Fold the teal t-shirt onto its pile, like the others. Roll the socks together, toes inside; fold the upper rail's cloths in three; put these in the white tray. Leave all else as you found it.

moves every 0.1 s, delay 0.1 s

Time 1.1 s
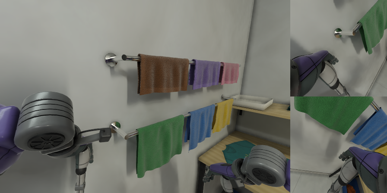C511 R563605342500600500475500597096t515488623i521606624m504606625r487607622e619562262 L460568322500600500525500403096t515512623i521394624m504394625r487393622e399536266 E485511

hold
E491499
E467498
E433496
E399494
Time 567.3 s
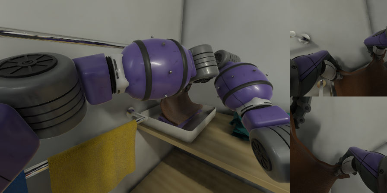C515 R548531404502583556442455568000t515538627i525550626m509551628r490543556e565539299 L518530371502583556558544432000t514461626i524448626m504450626r490457556e465511293 E500515

R491511508502500501500 L490511508502500501500
R493509507 L492510507501500501500e493512506
R495506505501500501500 L495507505e496511505
R497504503 Le497508503
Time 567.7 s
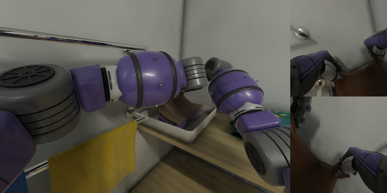C515 R544535407500582557443453567000t515538627i525550626m509551628r490543556e563541300 L515535374501582557558546433000t514461626i524448626m504450626r490457556e462515295 E500515

hold
hold
L500501500
hold
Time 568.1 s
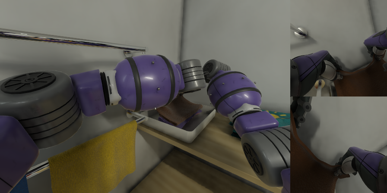C515 R544536407500582557443453567000t515538627i525550626m509551628r490543556e562542300 L514536374501582557558547433000t514461626i524448626m504450626r490457556e461517296 E500515

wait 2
R502500498499500499500 L502500498
R504500496498500498500 L504501496498500499500
R507500494496500497500 L506501494496500497500
R508501493495500496500 L508502493495500496500
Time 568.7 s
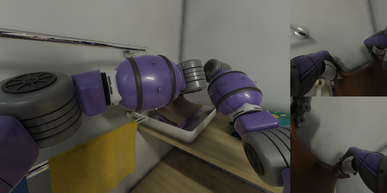C515 R545536407501583556442454568000t515538627i525550626m509551628r490543556e563542300 L515536374501582557558546432000t514461626i524448626m504450626r490457556e462517296 E500515

R509503493495500496500 L509503493495500496500
R508504493495500496500 L508504493495500496500
R508504493495500496500 L508505493495500496500
R508505493495500496500 L508505493496500496500
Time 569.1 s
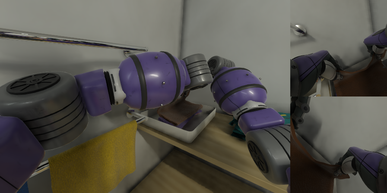C515 R548538404506586551440463571000t515538627i525550626m509551628r490543556e564540299 L519537371506586551560537429000t514461626i524448626m504450626r490457556e464518296 E500515

R508506493496500496500 L508506493496500496500
R507507494496500496500 L507506494496500496500
R507508494496500497500 L507507494496500497500
R507507494496500497500 L507508494496500497500
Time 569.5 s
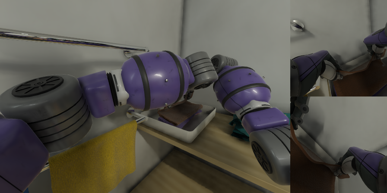C515 R552540401511589545438471573000t515538627i525550626m509551628r490543556e565540299 L522540368511588545562529427000t514461626i524448626m504450626r490457556e465519296 E500515

R507508494496500497500 L507509494496500497500
R506507495496500497500 L506508494496500497500
R506508495496500497500 L506508494496500497500e501498499
R505507495497500497500 L507508495497500497500e501496498
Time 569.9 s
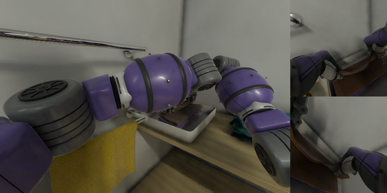C515 R555544398515590540437477574000t515538627i525550626m509551628r490543556e567541299 L525543365515590540563523426000t514461626i524448626m504450626r490457556e466520296 E500515

R504506496497500498500 L506506496498500498500e502495499
R503504497498500499500 L504505497498500499500e501497499
R502503498499500499500
L500501500
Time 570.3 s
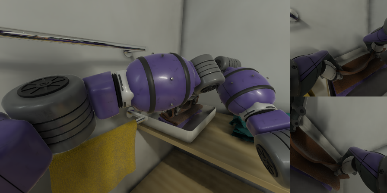C515 R557546396518591537436482575000t515538627i525550626m509551628r490543556e568542298 L527546363518591537564518425000t514461626i524448626m504450626r490457556e467518295 E500515

hold
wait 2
R501499500t502523492i497492497m497490494r500500501 L501499499t502480493i498506497m501508495r500500501
R501499499t501505497i500506500m498503497r500499504 Lt501496497i500493500m502494498r500501504
R502498498t500487499i500519501m498519498r500498508 L502498498t501515499i500481500m502480499r500501505
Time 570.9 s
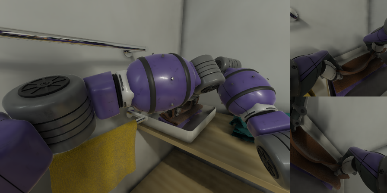C515 R557546396518591537436483575000t515538627i525550626m509551628r490543556e568542298 L528546363518591537564518425000t514461626i524448626m504450626r490457556e467518295 E500515

R503498498t500480498i500522500m499519499r500500507 L503498498t500522499i499479500m501477500r500503507
R503497498t500477499i500520499m499518499r500499506 L503497497t500523500i499482499m500480500r500502507
R502498497t500487499i499511499m499510500 L503498497t500511500m500490500r500501505
R502498497 L503498497i500497500m500497500
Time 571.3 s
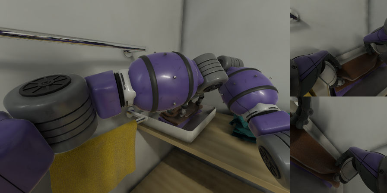C515 R558545395518591537436483575034t515522625i525572626m507571626r490541564e569542298 L529545362518591537564518425038t515479625i524427626m506427626r490460564e468518295 E500515

R503498498t500499500i499501500m500502500 L503498498
R503497498 L502497498
R503497497 L502498497
R503497497 L503497497
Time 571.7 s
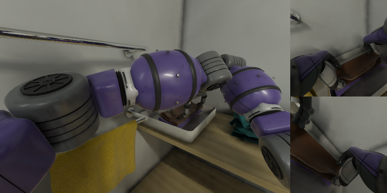C515 R559544394518591537436483575044t515517624i524576625m506576625r490540566e570542298 L530544361518591537564518425044t515483625i524424625m506424625r490460566e469517295 E500515

R503497497 L504497497
R504496497501500501500 L504495497501500500500
R504495497501500502500 L504494497502500501500
R504491496502500503500 L504491497502500503500
